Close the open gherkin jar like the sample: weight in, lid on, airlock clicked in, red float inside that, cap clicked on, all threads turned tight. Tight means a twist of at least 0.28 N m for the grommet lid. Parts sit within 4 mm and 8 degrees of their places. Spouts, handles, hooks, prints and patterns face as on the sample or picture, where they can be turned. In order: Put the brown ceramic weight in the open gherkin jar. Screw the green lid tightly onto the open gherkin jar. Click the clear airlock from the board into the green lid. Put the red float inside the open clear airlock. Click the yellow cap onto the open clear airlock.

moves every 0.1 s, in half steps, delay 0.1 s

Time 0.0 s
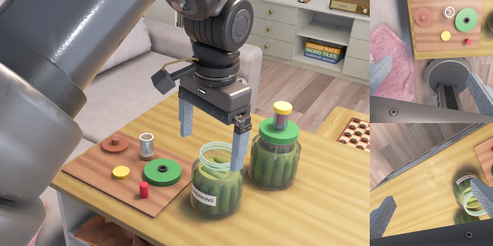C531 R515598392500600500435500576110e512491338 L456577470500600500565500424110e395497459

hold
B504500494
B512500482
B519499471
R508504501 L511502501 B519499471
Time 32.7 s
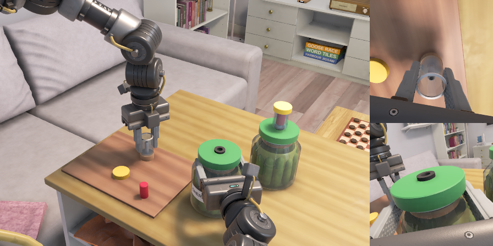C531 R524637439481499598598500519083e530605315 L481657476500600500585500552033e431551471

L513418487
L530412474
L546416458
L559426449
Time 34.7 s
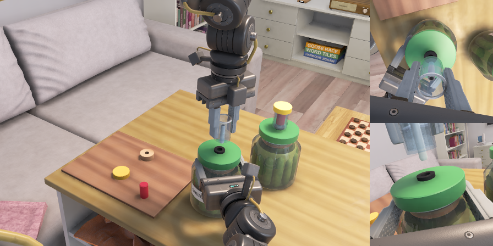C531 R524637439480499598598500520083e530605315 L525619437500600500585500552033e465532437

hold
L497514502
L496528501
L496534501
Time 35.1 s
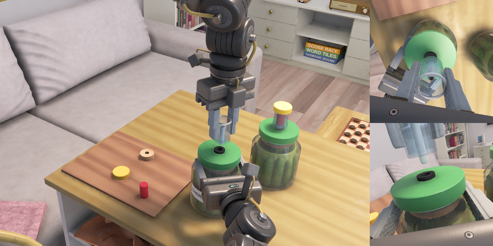C531 R524637439480499598598500520083e530605315 L524621437500600500585500552033e465532438

L498528501
L500526500
L500526500
L502526499
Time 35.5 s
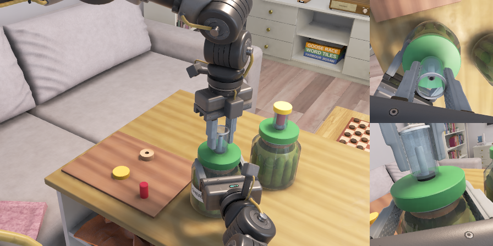C531 R524637439480499598598500520083e530605315 L524626437500600500585500552033e466536438

L502534499
L502536499
hold
hold
L503516500
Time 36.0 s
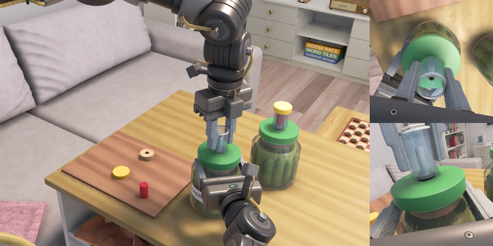C531 R524637438480499598598500520083e530605316 L524626437500600500585500552033e466537438

L503500500
L502496499
hold
hold
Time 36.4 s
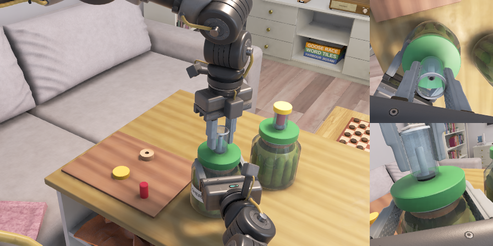C531 R524637438480499598598500520083e530605315 L524626437500600500585500552033e465536439

L502496499500500500515
hold
hold
hold
L501498502
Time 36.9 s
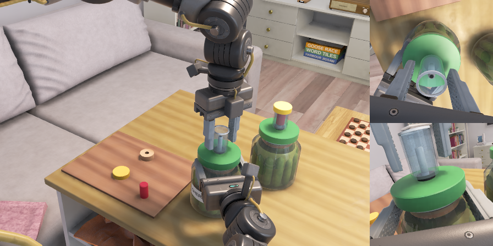C531 R523637438480499598598500520083e530605315 L524625437500600500585500552048e466536438

L500482503
L500458503
L498428501
L497406500
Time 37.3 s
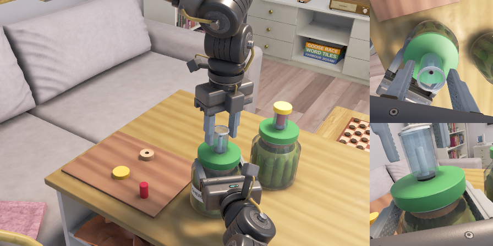C531 R523637438480499598598500520083e530605315 L524621437500600500585500552048e465533439

L490398500e478414495
L477410500
L460440504
L444480503
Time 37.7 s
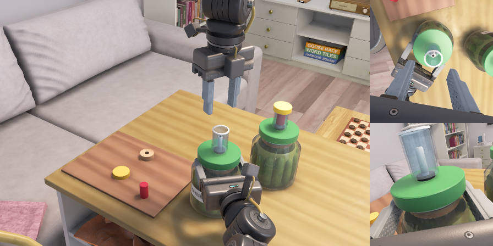C531 R523637438480499598598500520083e530605315 L522602437500600500585499552048e461518438

L430522505
L418554503
L414572504
L414578504
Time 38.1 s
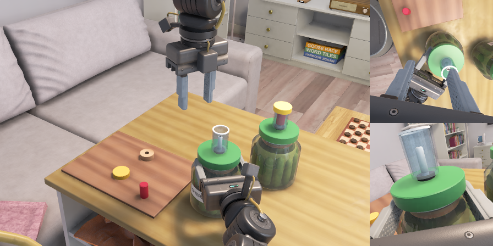C531 R523637438480499598598500520083e530605315 L508604437500600501585499552048e450516450

L418584503
L427590504
L438598503
L450604501
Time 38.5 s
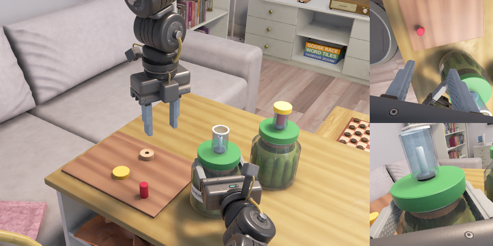C531 R523637438480499598598500520083e530605315 L491620438500600500585500552048e441526462

L466606502
L478600502
L488582501
L496558501
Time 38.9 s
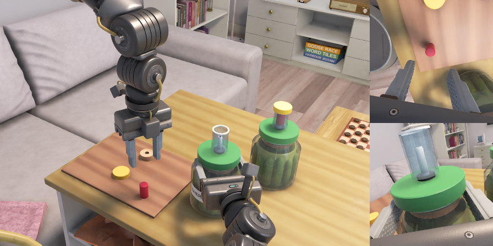C531 R523637438480499598598500520083e530605315 L483642438500600500585500552048e439541466

L501530502
hold
hold
hold
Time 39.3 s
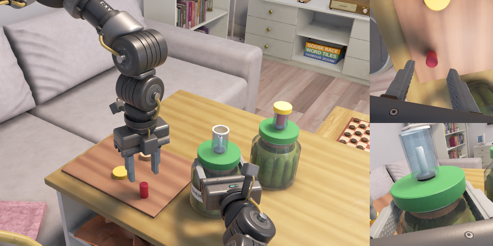C531 R523637438480499598598500520083e530605315 L482650438500600500585500552048e440547466

L501516502
L501534502
L500540503
L500532503
L500518500
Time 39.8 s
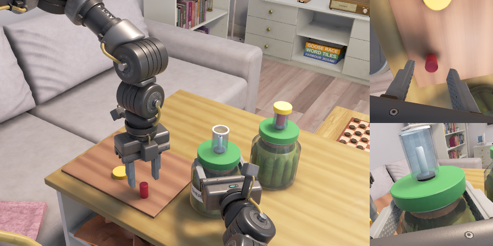C531 R523637438480499598598500520083e530605315 L482655438500600500585500552048e440550465

hold
hold
L501500502
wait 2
L501502502
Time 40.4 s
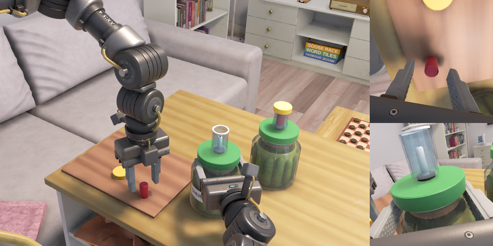C531 R523637438480499598598500520083e530605315 L482657438500600500585500552048e440552465

hold
hold
hold
L501500502500500500468
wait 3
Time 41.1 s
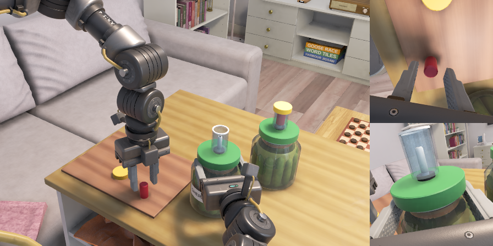C531 R523637438480499598598500520083e530605315 L482657438500600500585500552031e440552465

L500502500
hold
L500492500
L500474500500500500496
L501446502
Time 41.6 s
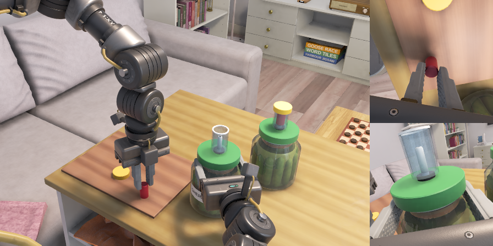C531 R523637438480499598598500520083e530605315 L482657438500600500585500552019e440552465

L503420500
L508402501
L513394500
L520394500
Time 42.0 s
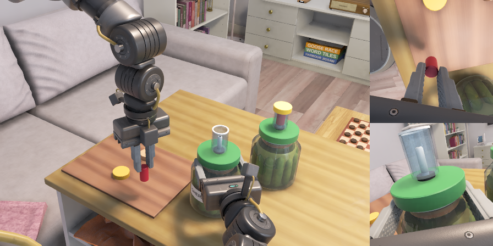C531 R523637438480499598598500520083e530605315 L483641438501600500585499552019e438541466

L528394501
L540398499
L550404499
L563412499e531426452
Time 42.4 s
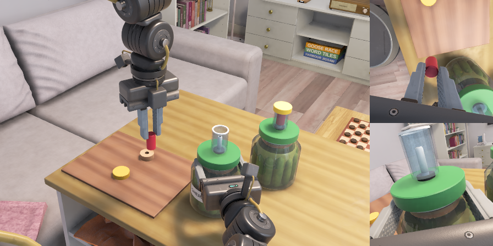C531 R523637438480499598598500520083e530605315 L488620438500600500585499552019e438527464

L574420497e541426439
L586428499
L592434497
L593448498
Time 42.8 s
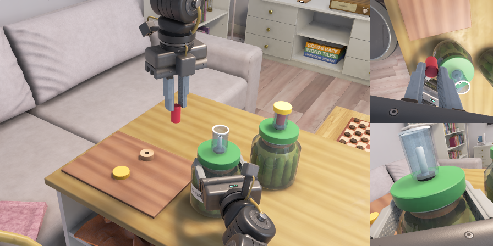C531 R523637439480499598598500520083e530605315 L502603438500600500585500552019e446514453

L586468499
L573498499
L554528498
L533548500
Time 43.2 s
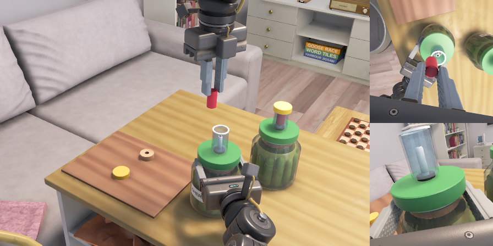C531 R523637439480499598598500520083e530605315 L520595437500600500585500552019e459513438

L515548503
L502536503
L501518502
hold
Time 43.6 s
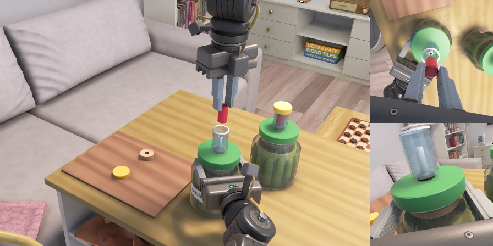C531 R523637439480499598598500520083e530605315 L524604437500600500585500552019e463519436

hold
hold
L498518501
L497534500
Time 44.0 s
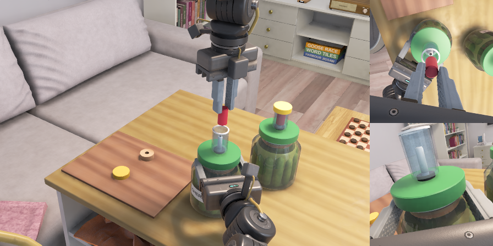C531 R523637439480499598598500520083e530605315 L524605437500600500585500552019e463520436

L498546501
L500546500
L501538502
L500528500
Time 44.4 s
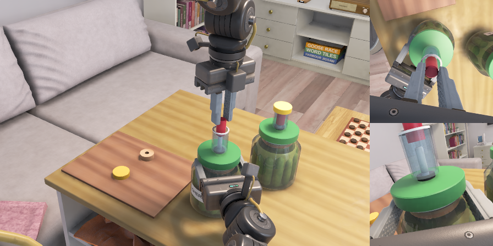C531 R523637439480499598598500520083e530605315 L524612437500600500585500552019e464525437

L501514502
hold
hold
hold
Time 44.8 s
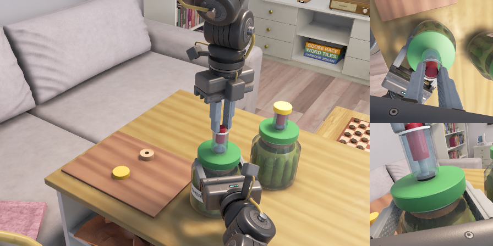C531 R523637439480499598598500520083e530605315 L524616437500600500585500552019e464527438

L500502500500500500540
L500502500500500500540
L500500500500500500540
L500500500500500500539
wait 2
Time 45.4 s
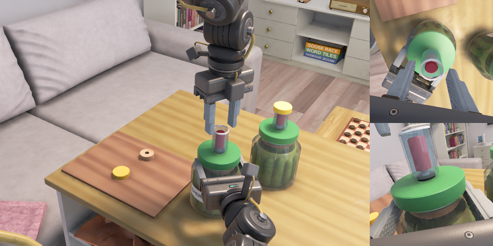C531 R523637439480499598598500520083e530605315 L524616437500600500585499552053e464527438

hold
hold
L501490502
L501472502
L498446501
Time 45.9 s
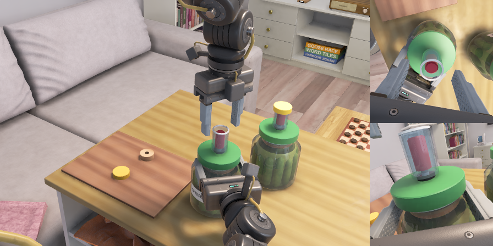C531 R523637439480499598598500520083e530605315 L524616437500600500585500552064e464527438

L492424503500498500500
L482422506498496501500
L470442514498496501500
L455478517498496501500
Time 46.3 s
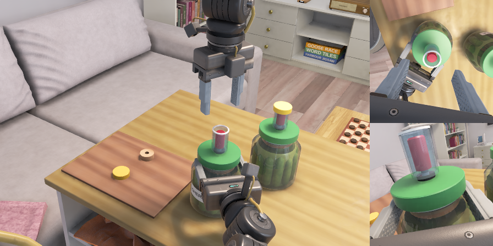C531 R523637439480499598598500520083e530605315 L522602438500600500585499553064e461518438

L442514523500496500500
L430546525500496500500
L425564528500496500500
L424574529498494501500
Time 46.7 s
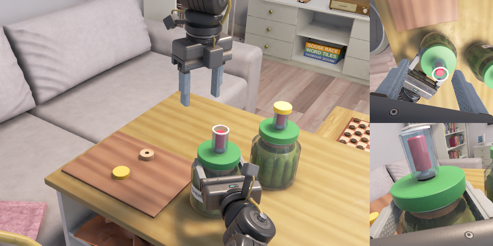C531 R523637439480499598598500520083e530605315 L511603442501600500583499556064e451516449

L423576528498494501500
L424576527500494500500
L423578528500494500500
L423578528
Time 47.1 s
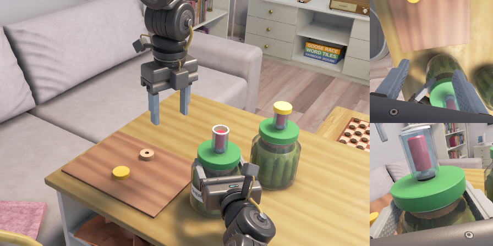C531 R523637439480499598598500520083e530605315 L495618447500600500581500559064e440524462

L423578528500496500500
L427578527500494500500
L429580526500494500500e452544530
L436582522500494500500
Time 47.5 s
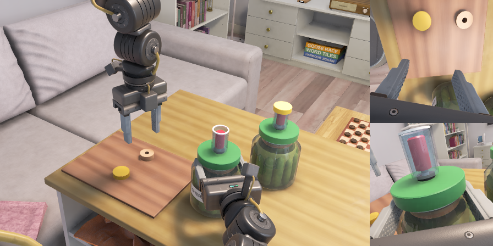C531 R523637439480499598598500520083e530605315 L479634453501600500579499562064e429534471

L445586521e460562524
L461576515498496501500e468570518
L479560509
L492540503
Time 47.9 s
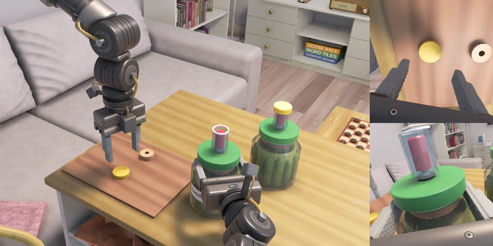C531 R523637439480499598598500520083e530605315 L468651457500600500577500564064e421546475

L500516500
hold
hold
L501500502
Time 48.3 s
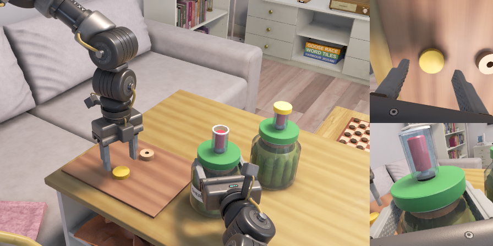C531 R523637439480499598598500520083e530605315 L466656457500600500576500565064e421550476

L501510502
L501530502
L500542503
L501542502
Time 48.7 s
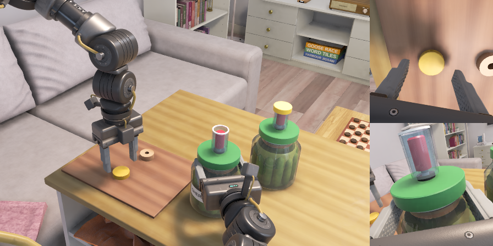C531 R523637439480499598598500520083e530605315 L466658457500600500576500565064e421552475

L500530500
L502514499
hold
hold
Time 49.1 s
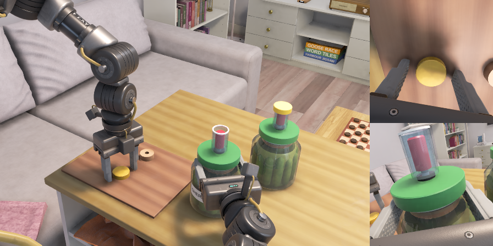C531 R523637439480499598598500520083e530605315 L466665457500600500576500565064e422556475

hold
L501500502500500500470
hold
hold
hold
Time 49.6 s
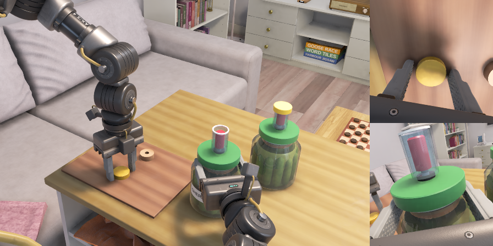C531 R523637439480499598598500520083e530605315 L466664457500600500576500565045e422556475

hold
hold
L500490500
L500472500500500500490
L503448500
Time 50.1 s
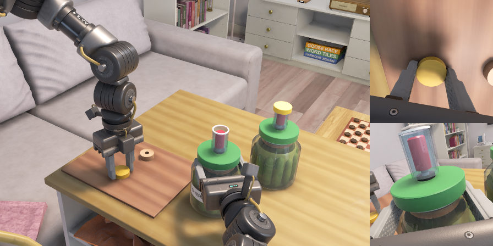C531 R523637439480499598598500520083e530605315 L466663457500600500576500565041e422556475

L509422498
L516406495
L527398492
L539402487e524432486
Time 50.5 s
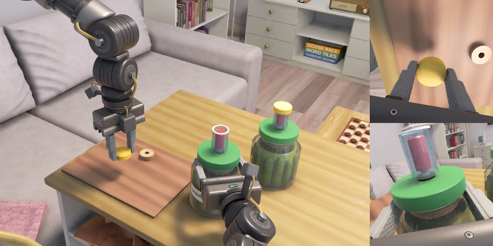C531 R523637439480499598598500520083e530605315 L468647457501600500576500565041e420546476

L553406483
L565416476
L576424473
L582430471
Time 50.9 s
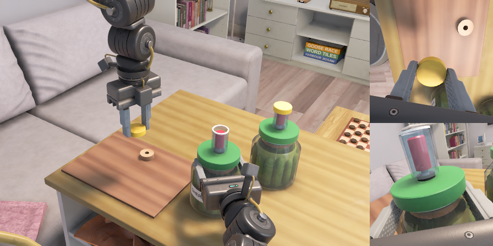C531 R523637439480499598598500520083e530605315 L479628453500600500576500565041e426534472

L585436472
L589438471
L588440469
L586440470e568450428
